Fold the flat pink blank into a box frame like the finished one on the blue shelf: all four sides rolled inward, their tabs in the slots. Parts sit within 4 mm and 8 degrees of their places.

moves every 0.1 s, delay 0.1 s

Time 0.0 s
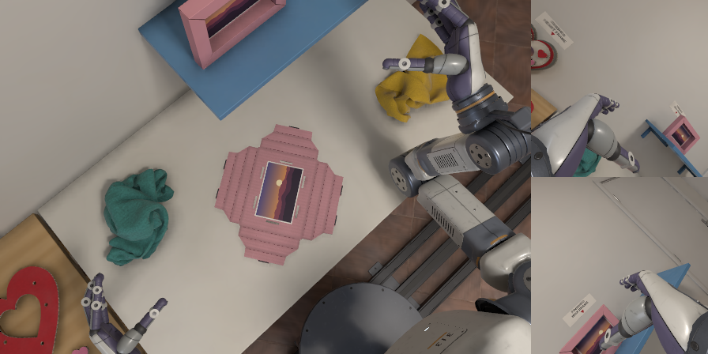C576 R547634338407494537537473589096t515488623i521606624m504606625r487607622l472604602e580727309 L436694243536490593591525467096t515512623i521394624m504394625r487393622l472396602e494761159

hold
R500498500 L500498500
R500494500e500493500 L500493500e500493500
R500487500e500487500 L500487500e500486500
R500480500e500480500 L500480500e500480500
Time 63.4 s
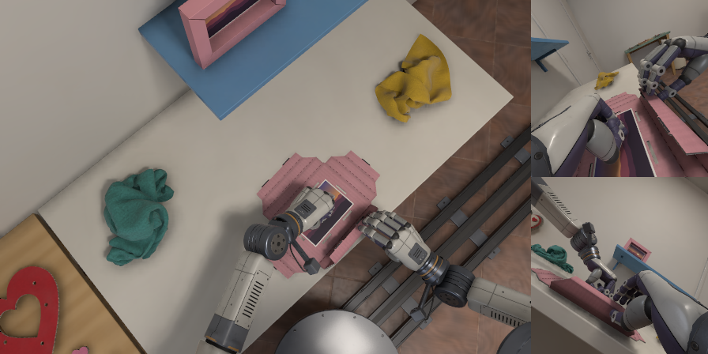C576 R555743277433552552459415532016t515532624i521562625m504563626r487565621l472566609e657692217 L534752290541591509442534426000t521456580i519461621m506456574r490460566l477461560e468705195

R511512491t500498500 Li497496502
R507514495499500499500 Li497495502
R503514499
R500511501 Li497496501
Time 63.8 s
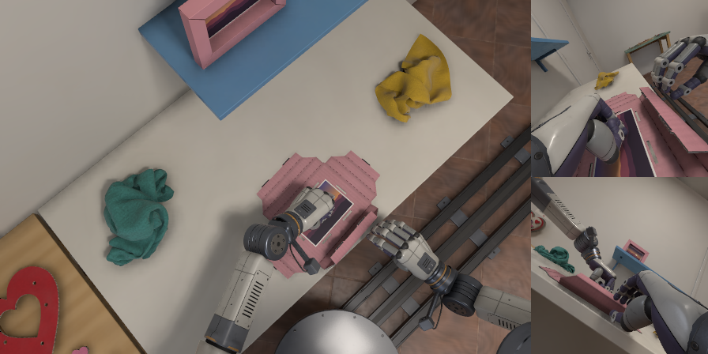C576 R559747273433552552459415532018t515530624i521564625m504564625r487565621l472566609e658690215 L534752290541591509442534426000t521456580i519461621m506456574r490460566l477461560e468705195

Li496494502
R499503502
hold
R499501502
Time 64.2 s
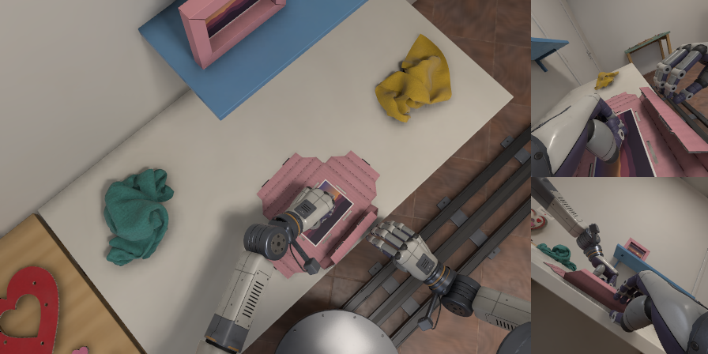C576 R560749273433553552458415532019t515530624i521564625m504564625r487565621l472566609e658692215 L534752290541591509442534426000t521456580i519460621m506456574r490460566l477461560e468705195

hold
Li496495502
L497511500
L497504499i497495502
L497498501
L498494505500499501500i497497501
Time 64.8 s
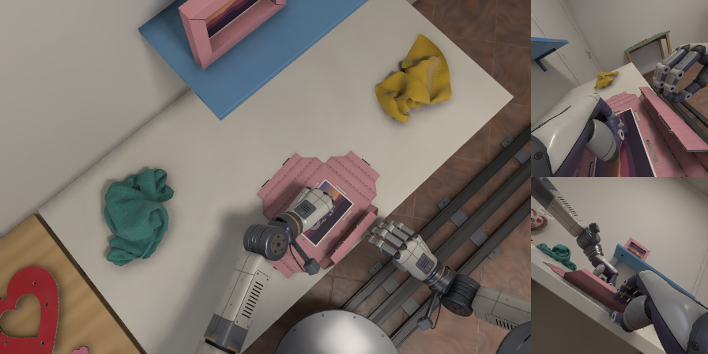C576 R560749273433553552458415532019t515530624i521564625m504564625r487565621l472566609e658692215 L533752290540591509441533426000t521456580i518458622m506456574r490460566l477461560e468705195

L501494507500499500500e499494505
L502502504i499498501e499494506
R500501500 L501511501i499497502e499495504
R497502502 L500515500e501498502
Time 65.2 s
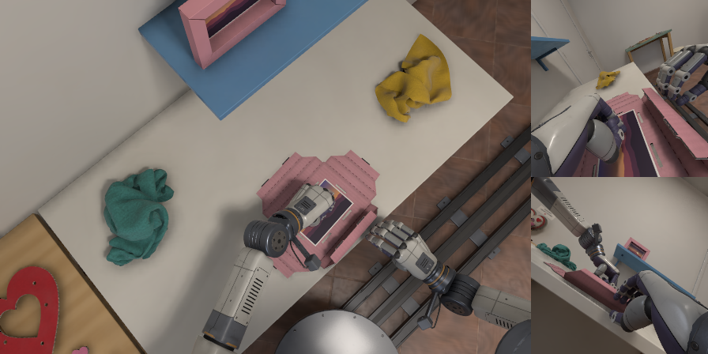C576 R559749273433553552458415532019t515530624i521564625m504564625r487565621l472566609e658692215 L534752291540591509442533425000t521456580i518454624m506456574r490460566l477461560e467703197

R494501505 L499515500e502500501
R491498509500500501500 L499516499i499496501e503502499
R489494513501500502500
R488493514 Li499497501
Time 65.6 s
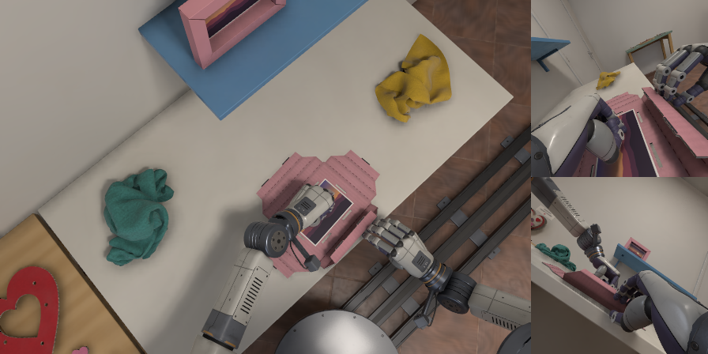C576 R557749275432552552459414532018t515530624i521564625m504563624r487565621l472566609e657693216 L534752292541591510443534426000t521456580i518456623m506456574r490460566l477461560e467702198

R489495513501500502500m500501501 Li499497502
R490498511502500502500 L498515498i499496502
R492500509502500503500m500502502 Le499500500
R492500509i499502501 L498514499i499494502
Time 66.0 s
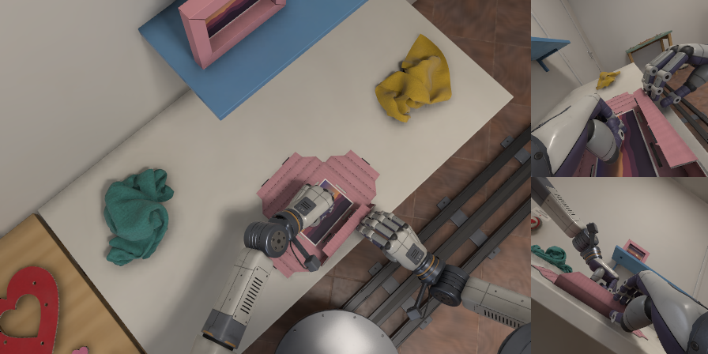C576 R553746278431549554461413529017t515530624i521562625m504562624r487565621l472566609e655696218 L534752292541591510442534426000t521456580i518456623m506456574r490460566l477461560e467702198

R493501508501500501500i499503501 Li499493502e499497502
R495501506m500504502 Li499493502
L499513500
Rm501506502
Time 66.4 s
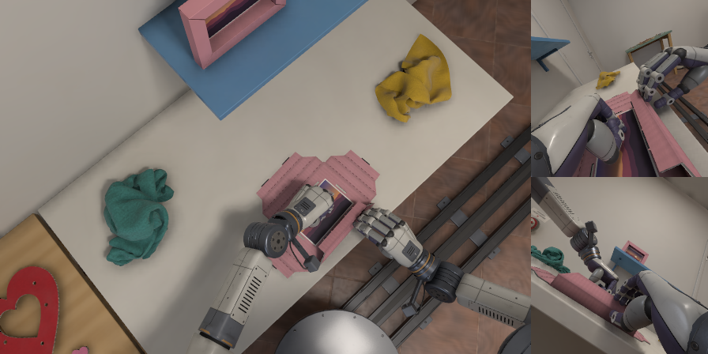C576 R551746280430547554463411528017t515530624i520563625m504561624r487565621l472566609e653698219 L534752292541591510442534426000t521456580i518455623m506456574r490460566l477461560e465700199

Ri501503500 Li498492502
Rm500506502
Rm500506502 Li498491503
R499501503499499499500i500499500m500507503
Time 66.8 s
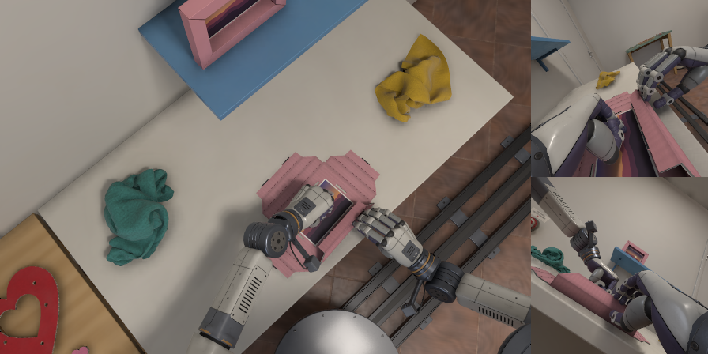C576 R551746280430546554463411528019t515530624i521566625m505562624r487565621l472566609e653698219 L534752292541591510442534426000t521456580i518455623m506456574r490460566l477461560e465700199

R499502503498499498500i500498500 Li498490503
R498503504498500497500m499507503 Li498488503
R498503504497500497500
R498504504497500497500 Li498488503
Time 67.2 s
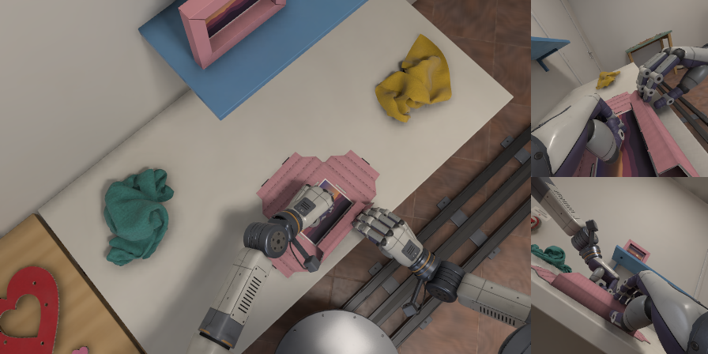C576 R551746280431549554461413530019t515530624i521564625m504565626r487565621l472566609e653698219 L533752292540591510442534426000t521456580i517454624m506456574r490460566l477461560e465700199

Re502498504 Li498488503
hold
Rm500503501
Rm500502501 Li498487503
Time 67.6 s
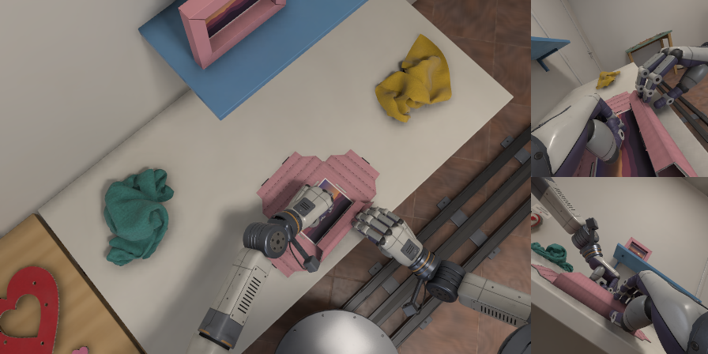C576 R551746280432551553459414531020t515530624i521564625m504566626r487565621l472566609e654697219 L533752291541591510442534426000t521456580i517453624m506456574r490460566l477461560e465700199

hold
Rm500501501
R499504503499500499500 Li497486503
R499505503498500498500m500500501
R500506502
R500507502m501499500 Li497485504
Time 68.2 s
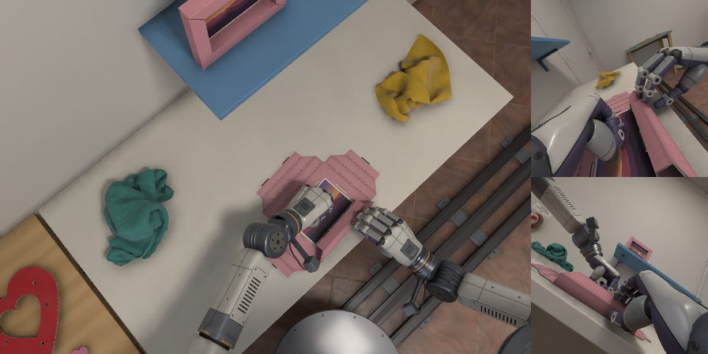C576 R551747280433552552458415532020t515530624i521564625m504567626r487565621l472566609e654697219 L533752291540591510442534426000t521456580i517453624m506456574r490460566l477461560e465700199

Rm501498499
Rm501496499 Li497486503
Rm500496499 Li498488503
Rm500495499 Li498487503
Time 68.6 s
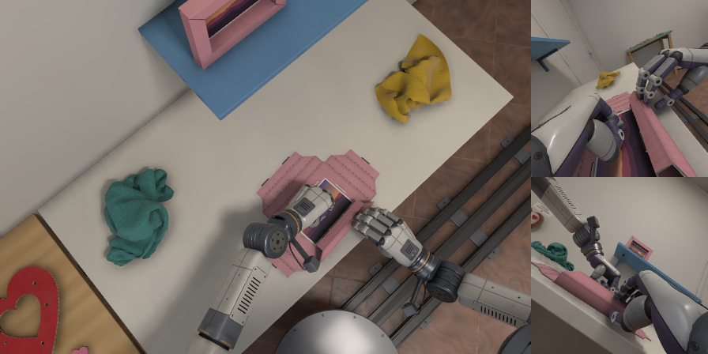C576 R551747280433552553458415532020t515530624i521564625m504567626r487565621l472566609e654697219 L533752291541591510442534426000t521456580i517452624m506456574r490460566l477461560e465700199

hold
R499503503501499502500m500495499 Li498488503
R498501504503499506500
R497500505505500508500
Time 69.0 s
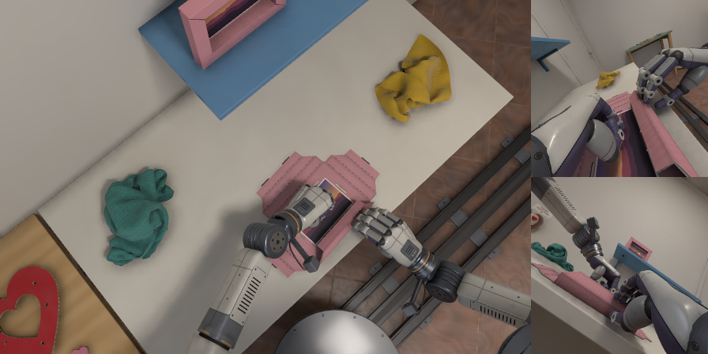C576 R551747280432550553460413530018t515530624i521564625m504563625r487565621l472566609e654697219 L533752291541591510442534426000t521456580i517451624m506456574r490460566l477461560e465700199

R497499505506500508500m499499501 Li498489504
R497499505504500506500m499502502
Rm499504502 Li498489503
Rm500506503 Li498489503
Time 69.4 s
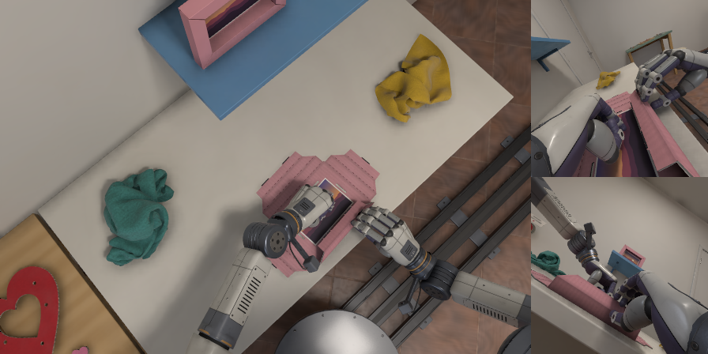C576 R550745281427540556468408524015t515530624i521564625m504558623r487565621l472566609e651701221 L533752291541591510442534426000t521456580i517452624m506456574r490460566l477461560e465700199

Rm500508503 Li498490503
Rm500508504 Li498492503
Rm500509503
Rm500508503 Li499494502
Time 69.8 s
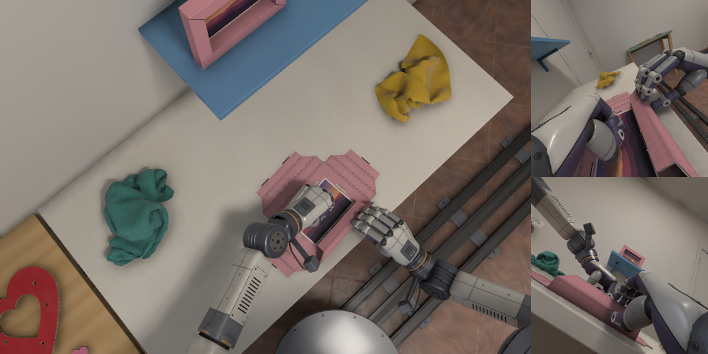C576 R550745281427540556469408524017t515530624i521564625m504561625r487565621l472566609e651701221 L533752292541591510442534426000t521456580i517453624m506456574r490460566l477461560e465700199

Li499494501
Rm500501500
Rm500497499 Li499495501
Rm500496498 Li498494502
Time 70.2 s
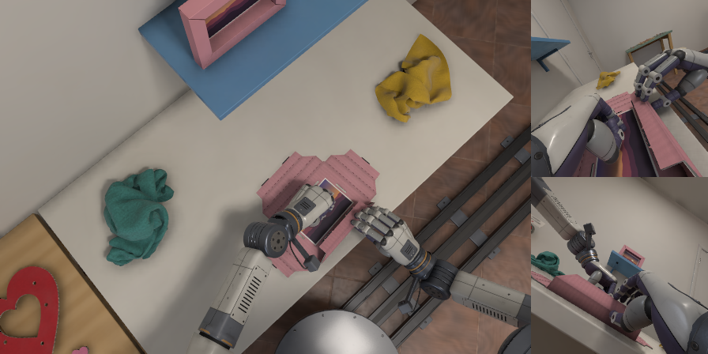C576 R550745281427540556469408524022t515529624i521564625m504568627r487565621l472566609e651701221 L534752292541591510442534426000t521456580i517453623m506456574r490460566l477461560e465700199

R499503503 Li499495502
R499505503 Li499498501
R499506503499500499500i499499500m500498500 Li499499501
R499507503498500498500 Li500500501
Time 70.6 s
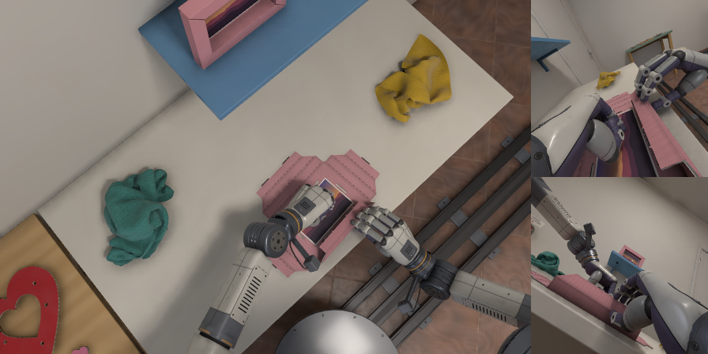C576 R550746281427539556469408524021t515530624i521565625m504566626r487565621l472566609e651701221 L534752292541591510442534426000t521456580i517453623m506456574r490460566l477461560e465700199

R499507503498500497500m500497499 Li500501500
Ri500497499m500496498 Li500503499
Ri500496499m500495498 Li500501499
Ri500495499m501494498r500499500 Li500502499
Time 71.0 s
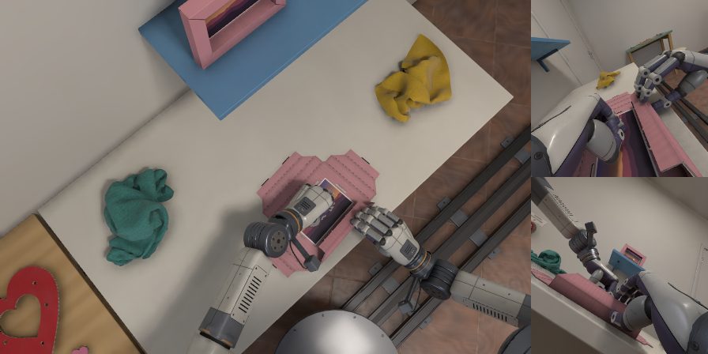C576 R550746281428541556467409525021t515530624i521566626m504567626r487565621l472566609e651701221 L534752292541591511442534426000t521456580i518455624m506456574r490460566l477461560e465700199

Li500502499
R499506503i500494499m500493498
R499506503497500497500 Li500503499
R498507504495500494500t499499500i500494499m500492498r500498500 Li501504499
R498507504494500492500i500493499 Li501505498
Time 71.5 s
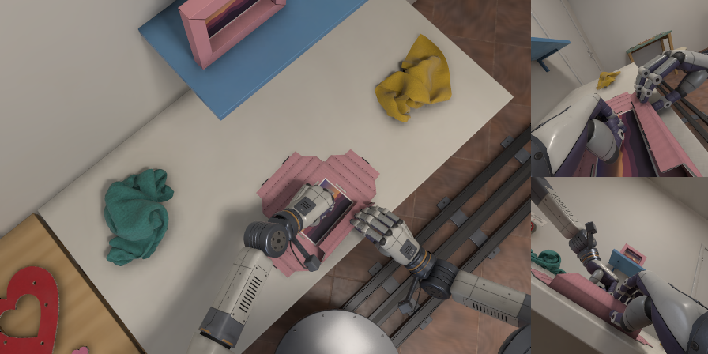C576 R550746281428542555466409525021t515530624i521566626m504566626r487565622l472566609e651700221 L534752292541591511443534426000t521456580i518455623m506456574r490460566l477461560e465700199

R498507504493500492500m501491497 Li500503498
R498508504493500492500i500492498r501499500 Li500501499
R498508504494500492500
Rm500491497 Li500501500
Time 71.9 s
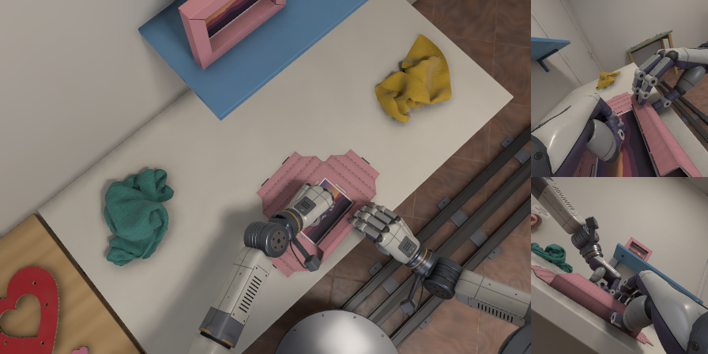C576 R549746282432552552459415532022t515529624i521566626m504566626r487564622l472566609e653698220 L534752292541591511443534426000t521456580i518455623m506456574r490460566l477461560e465700199

Ri499492498
Rt499501501i499491498m500490497 Li500503499
Li501504498
Rt499502500i499491497m500490496r499499499
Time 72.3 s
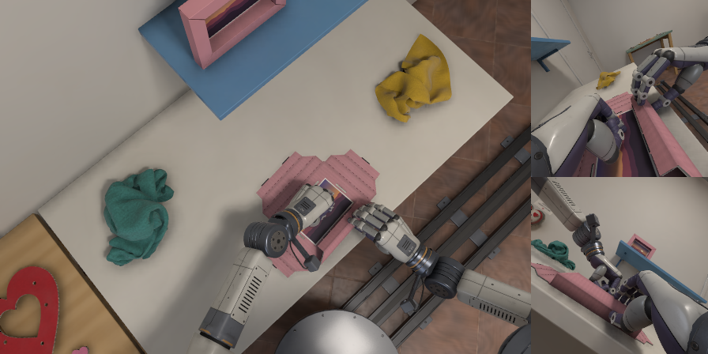C576 R549746282434555551456417533022t515528624i521565626m504565626r488564622l472566609e654697219 L534752292541591511443534426000t521456580i518455624m506456574r490460566l477461560e465700199

R500508503500500501500
R500506503504500506500i500491497
R500504503507500509500t499503499m501490496
R499502503507500509500t499505499i500492498 L499514498498500501500i500505498
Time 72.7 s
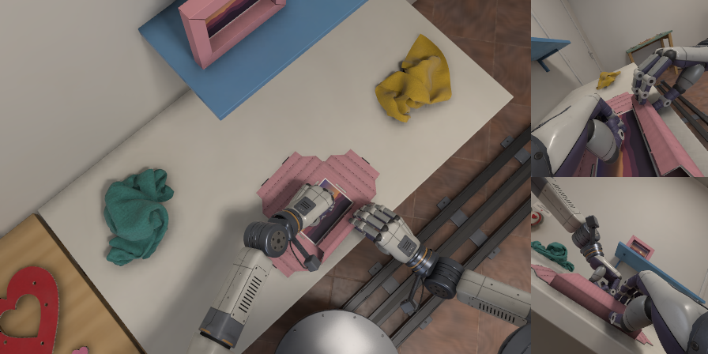C576 R549746282432552552459414531022t515527625i521564625m504564625r487564621l472566609e653698220 L534752292541591511443534426000t521456580i518455623m506456574r490460566l477461560e465700199

R499502503r500501501
R498503504499500500500t499508499 Li501506497
R498505504496500495500t499510498i500495499m500494498 Li501506497
R498507504494500492500t499511498i500496499m500495498 Li501507497
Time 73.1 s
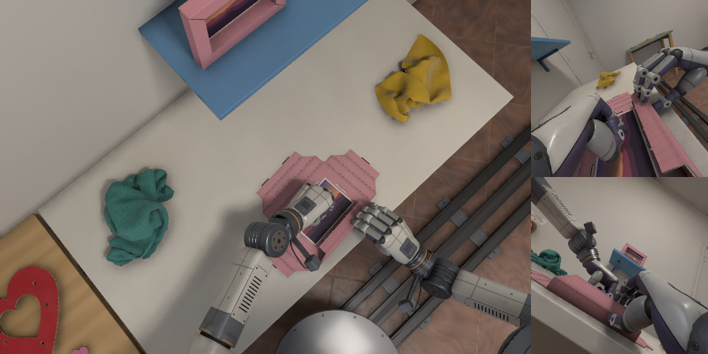C576 R549745282429543555465410526022t515524625i521561624m504561624r487564622l472566609e652700221 L534752292541591511443534426000t521456580i518455623m506456574r490460566l477461560e465700199

R499509503494500491500t499512498
R499510503494500492500i499496499m500495498 Li501508496
R499511503495500494500t499511498
hold
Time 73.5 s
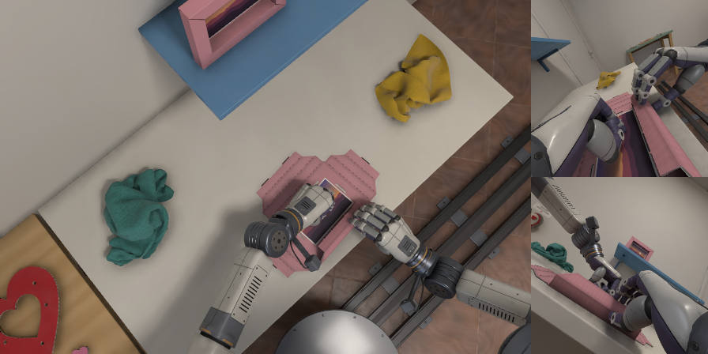C576 R549746282433553551457415532021t515528625i521565625m504565625r487565622l472566609e654698220 L534752292540591511443534426000t521456580i518455623m506456574r490460566l477461560e465700199

Rt499509497 Li502509496
Ri500491498m500490497r501499499
hold
Ri500490498r501498499 Li502510495
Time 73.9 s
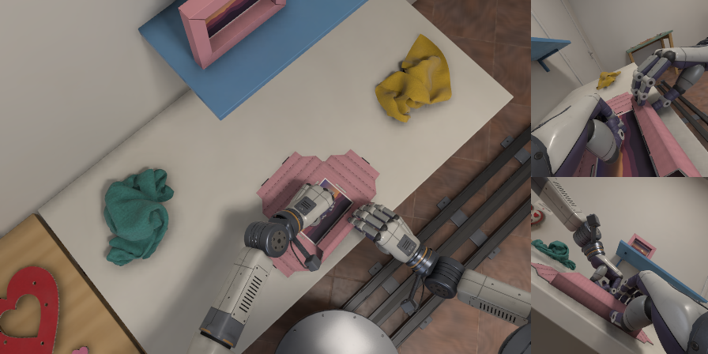C576 R549746282434556550456417534021t515530624i521567626m504566626r487566622l472566609e654697219 L534752292541591511443534426000t521456580i518456623m506456574r490460566l477461560e465700199

Ri500489497m501489496
R500508503498500498500m501488496
R499508503496500495500i500488497r500498500
R498508504494500493500t499508499m501487496
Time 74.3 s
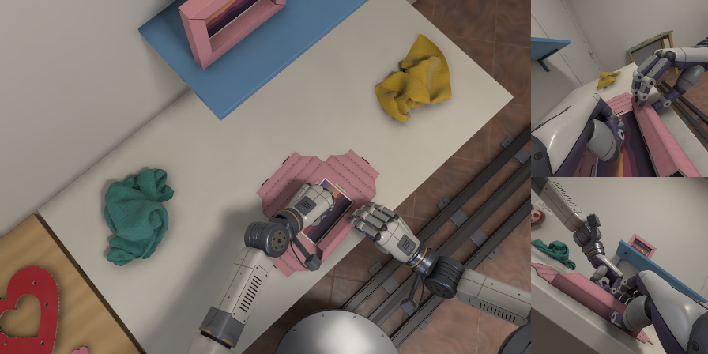C576 R549746282434556550456417534021t515530624i521566626m504566626r488565621l472566609e654697219 L534752292541591511443534426000t521456580i518456623m506456574r490460566l477461560e465700199

R498508504494501492500i499488497
R498508504494500491500i499487497m501487495r499498499
R498509504493500491500
R498509504493500491500i500487496
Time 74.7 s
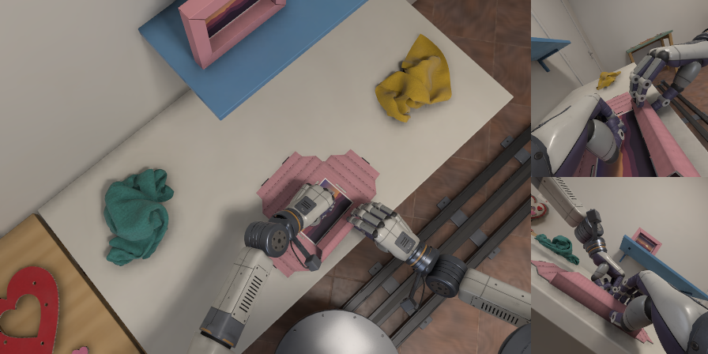C576 R549746283439564547449423539021t515529625i521566626m505565626r488564622l472566609e654697216 L534752292540591511443534426000t521456580i518456623m506456574r490460566l477461560e465700199

Rm500487495r500499500
R499510502497500496500
Ri499487496m500487495
R500511502t498510497m500487494
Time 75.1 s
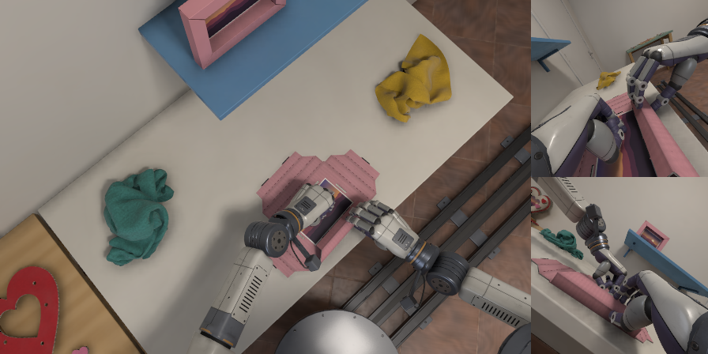C576 R548746283444570544444429543021t515529625i522565626m505565626r487563621l472566609e653698213 L534752292541591511443534426000t521456580i518456623m506456574r490460566l477461560e465700199

Rr501500500
R500511503497500497500
R499511503496500495500r500501501
R499512503495500493500
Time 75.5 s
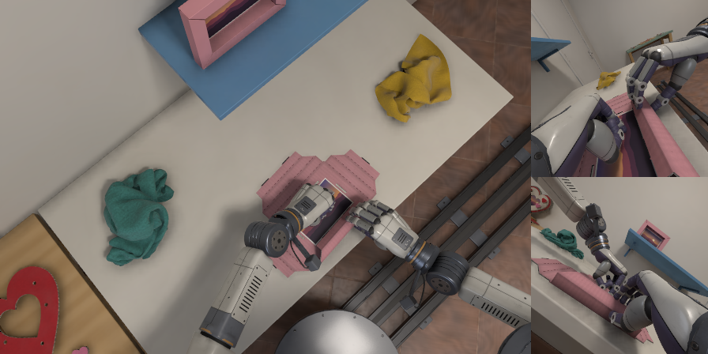C576 R548746283444571543444430543021t515529625i521565626m504564625r488563621l472566609e653698213 L534752292541591511443534426000t521456580i518456623m506456574r490460566l477461560e465700199

R498512503494500492500t498511497i499487496
R498512504494500492500i499486495
R499513503494500493500
R500513503495500494500
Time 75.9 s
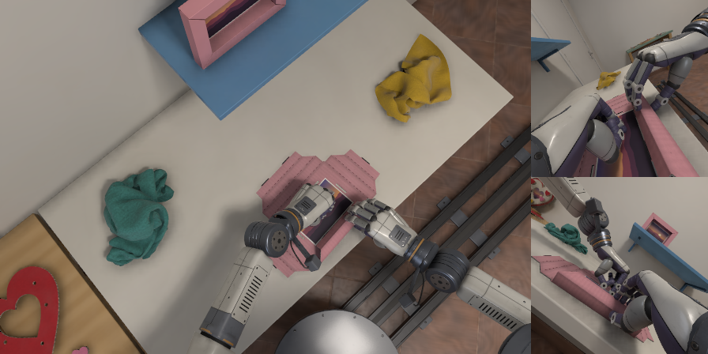C576 R548746283450577539439437547021t515529624i521564625m504564625r487564622l472566609e650701208 L534752292540591511443534426000t521456580i518456623m506456574r490460566l477461560e465700199

Rt498512497
hold
hold
hold
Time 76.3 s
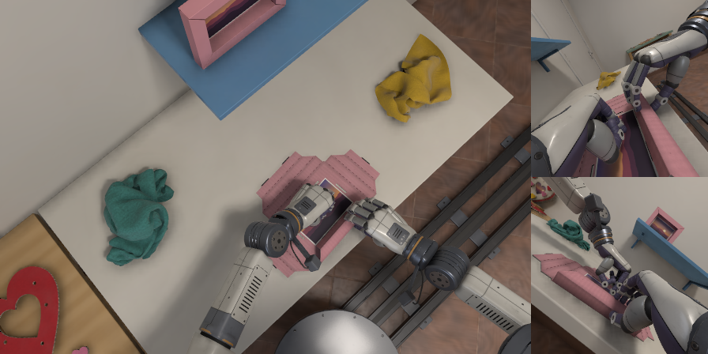C576 R548746283453580536436441549020t515529624i521565625m504564625r487564622l472566609e648702206 L534752292541591511443535426000t521456580i518456623m506456574r490460566l477461560e465700199

R499513503497500496500t498512498
R499512503495500493500t498513498i500485496e485512489
R499512503494500492500e481515487
R499513504493500491500m500488495e480515490
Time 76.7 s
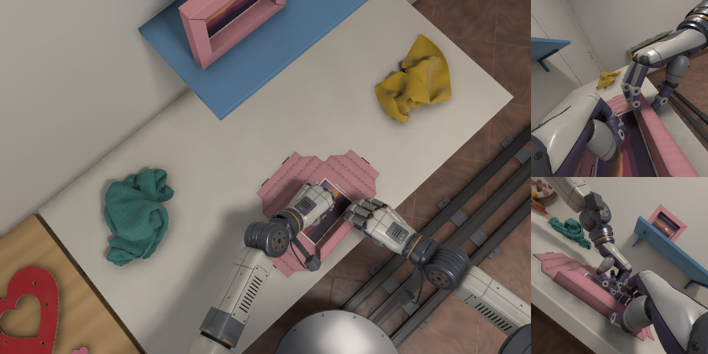C576 R548747284456583534434444550021t515529625i521564625m504564625r487564622l472566609e645704204 L534752292540591511443534426000t521456580i518456623m506456574r490460566l477461560e465700199

R498513504493499491500r500500499e481515493
R499513504494500492500e483513496
R500513503496500494500t498514496e489508498
Ri499485495m501489496e495504500
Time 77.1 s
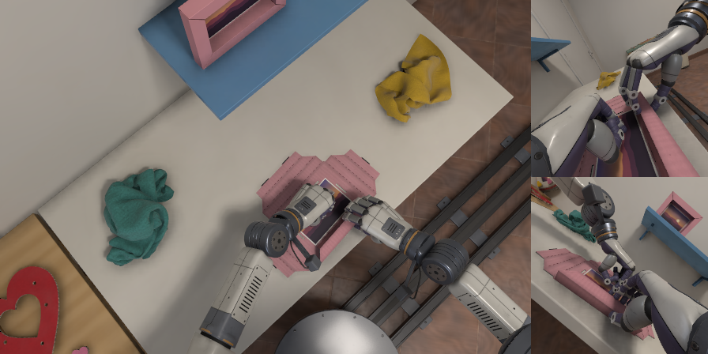C576 R547747284464589528429454554020t515528625i522564626m503563625r487564621l472566609e638709200 L534752292541591511443535426000t521456580i518456623m506456574r490460566l477461560e465700199

Rt498515496
Rt498516496
Rt498517496m501491497
Ri499488496m501492497
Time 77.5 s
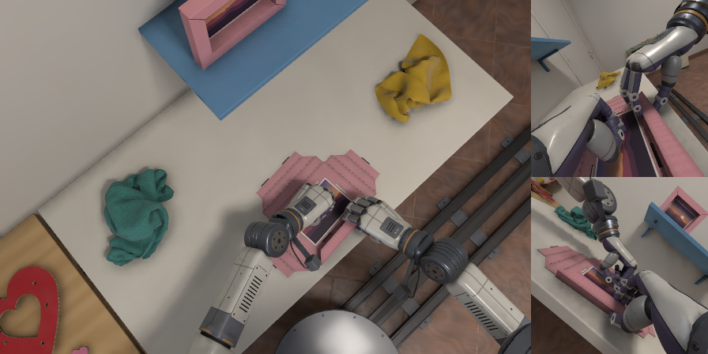C576 R547748284466590527429457555020t515527625i521562625m504561624r487564621l472566609e637710199 L534752292541591511443534426000t521456580i518456623m506456574r490460566l477461560e465700199

R499509503t498518495
R499509503500500500500t498519495m500493498
R499508504i499489497m500494498
R498509504t498520494
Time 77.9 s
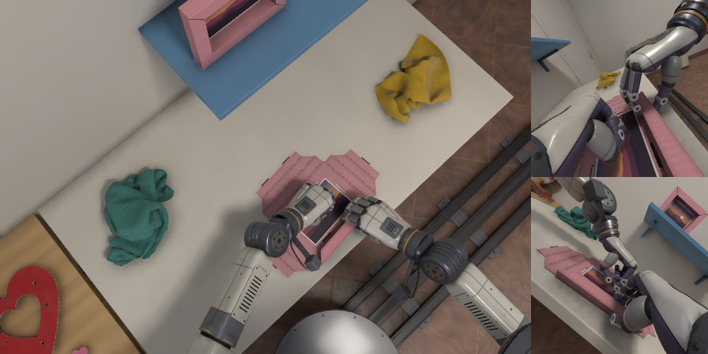C576 R547748284465590527429456555020t515527625i521562625m504561624r487564621l472566609e637710199 L534752292540591511443534426000t521456580i518456623m506456574r490460566l477461560e465700199

Rt498521494i499490497m500495498
Rt499521494
Rt499522494m500496499
Ri500491497
Rt499523493m500497499
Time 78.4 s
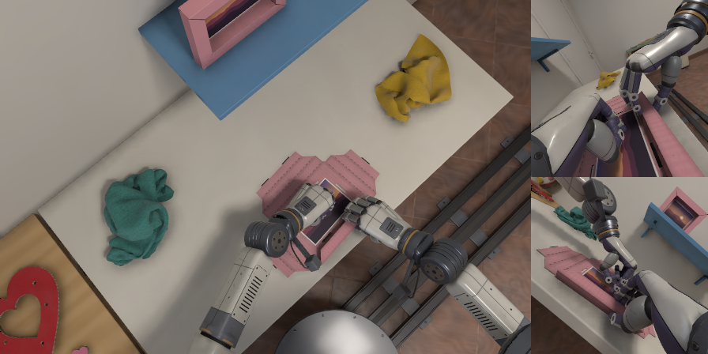C576 R547748284465590527429456555020t514527625i520562625m504561625r487564621l472566609e637710199 L534752292540591511443534426000t521456580i518456623m506456574r490460566l477461560e465700199

hold
Rt500524493i500491498m500497499
hold
Rm500497499
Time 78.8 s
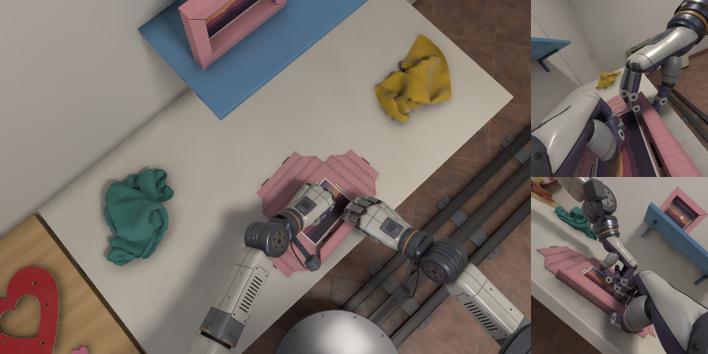C576 R547748284465590527429456555020t514528625i520564625m504563625r487564621l472566609e637710199 L534752292540591511443534426000t521456580i518456623m506456574r490460566l477461560e465700199

R498508504t500523493i500490497
Rm501496499
Ri500489496
R498508504500500500500t500523492
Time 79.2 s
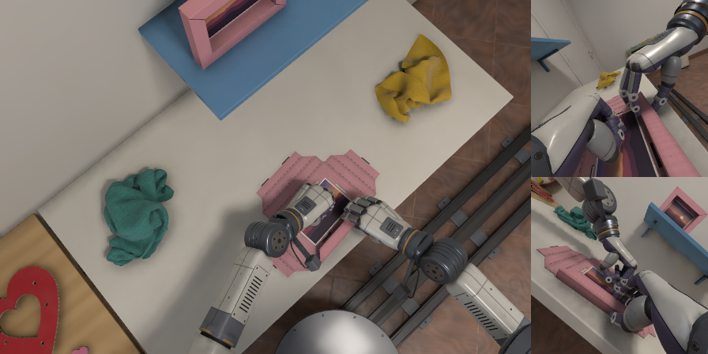C576 R547748284465590527429456555020t515529625i521565626m504564625r487564621l472566609e637710199 L534752292540591511443534426000t521456580i518456623m506456574r490460566l477461560e465700199

R498507504501499502500
R499507503502499503500i499488496
R499506503503500504500
R499506504503500504500
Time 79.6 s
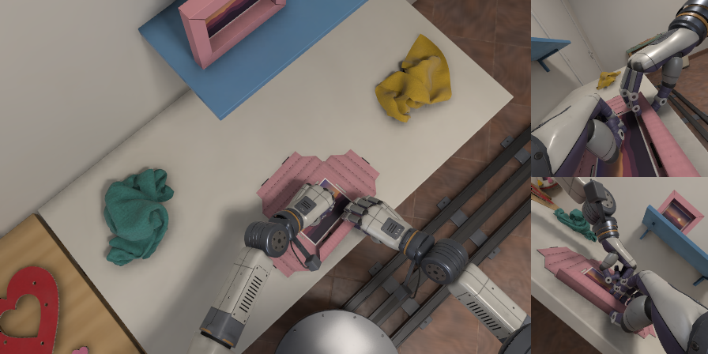C576 R547748284463588529430453553020t515530624i521566625m504565626r487564621l472566609e639709200 L534752292540591511443534426000t521456580i518456623m506456574r490460566l477461560e465700199

Ri500487496m500494498 L498514497
Ri500487496
Ri500486496
hold
Ri499486496m500493497
R498505504501500500500t500523493
R498505503501500502500i499485496
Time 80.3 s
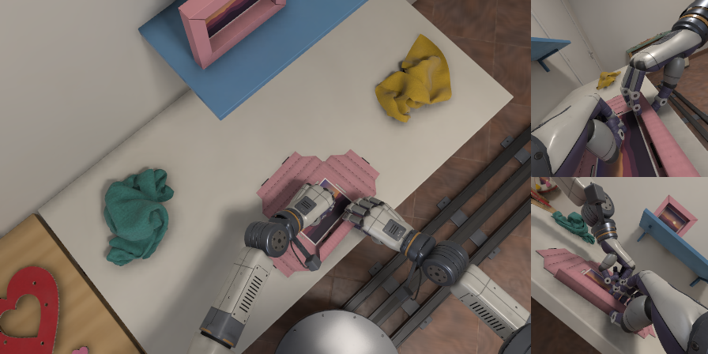C576 R548748284460586531432450553020t515530624i522565625m504565626r487564621l472566609e641707201 L534752292540591511443534426000t521456580i518456623m506456574r490460566l477461560e465700199

R498504503502500503500
R499504503502500503500t500523493
R498504503502500502500
hold
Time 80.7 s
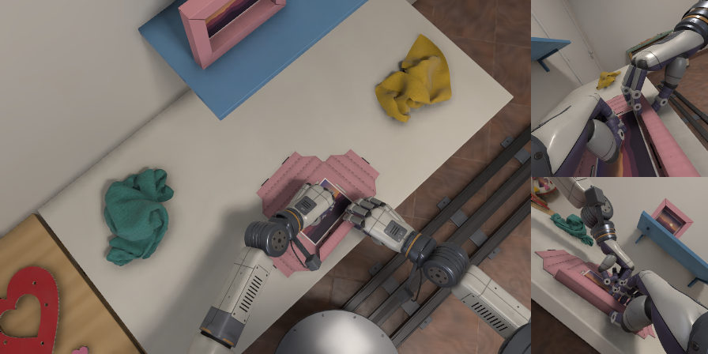C576 R548748284457584532433446552020t515530624i521565626m504564625r487564621l472566609e643706202 L534752292540591511443534426000t521456580i518456623m506456574r490460566l477461560e465700199

hold
Rt500522493m500494498
Ri499489496
Ri499490496m500495499
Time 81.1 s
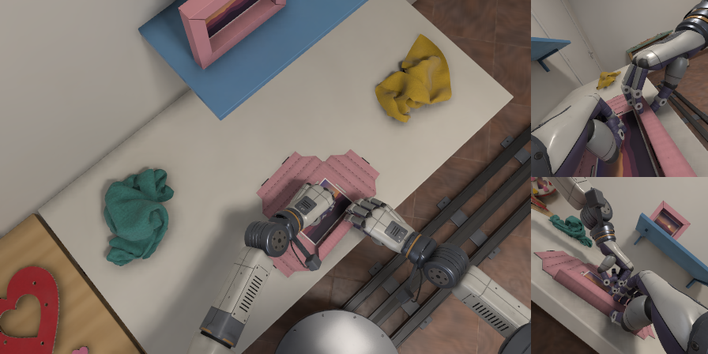C576 R548747284456583534434445551017t515531624i521561625m504563625r487564621l472566609e644705202 L534752292540591511443534426000t521456580i518456623m506456574r490460566l477461560e465700199

Rt500521493
R499504503
R499503503500500500500i500491497
hold
Rt501520493i500492497
Rm501496499
Ri499493497
hold
R499502503i499493498m500496500
R499500502t501519493i500494498
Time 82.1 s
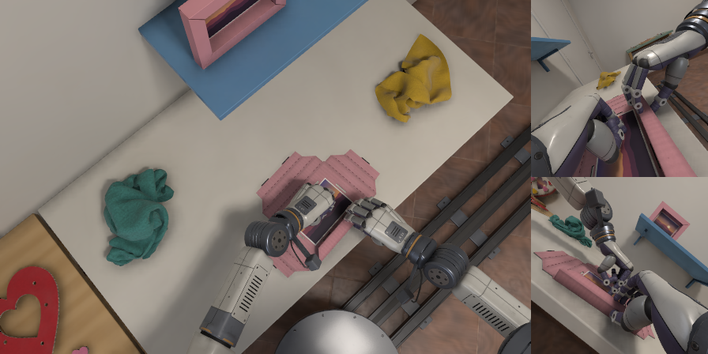C576 R548747284456583534434445551017t515531624i520562625m504563625r487564621l472566609e644705202 L534752292540591511443534426000t521456580i518457623m506456574r490460566l477461560e465700199

R499500502499499499500
Rt501518493i500494498
Rm500497499
R499501502500500500500t501517494i500495499
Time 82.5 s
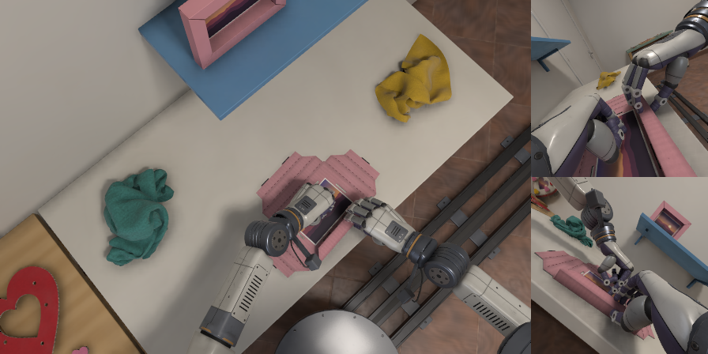C576 R548747284457584533433446551016t515532624i520562625m504563625r487564621l472566609e644705203 L534752293541591511443534425000t521456580i518457623m506456574r490460566l477461560e465700199

Ri501495499
hold
R499502503t501516495
R498505503i500496499
R497508503499500499500t500515495
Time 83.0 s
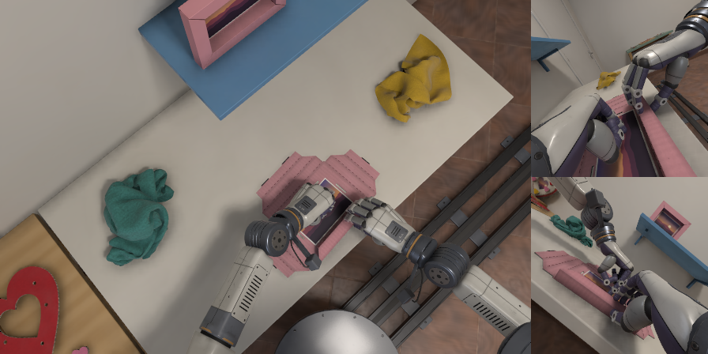C576 R548747284457584533434445551016t515532624i521562625m504564625r487564621l472566609e645705203 L534752293541591511443534425000t521456580i518457623m506456574r490460566l477461560e465700199

R497510503
R498512503499500498500t500513496
R498512504
R498509503t500511497
